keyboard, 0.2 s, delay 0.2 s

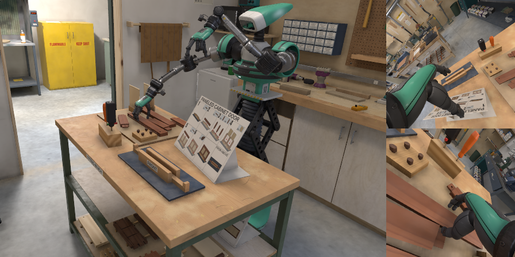R -272 655 1802, -1 100 0, -79 0 -61, 55, tips 15 12 124, 24 82 126, 6 82 125, -10 40 66, -21 39 60. L 31 223 1528, 0 100 0, 77 0 64, 96, tips 15 12 123, 23 -106 124, 6 -106 125, -10 -40 66, -21 -39 60. Base. Camera 700, 2 37 93, 100 -6 0

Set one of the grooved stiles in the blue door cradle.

R> a4 f1 s2
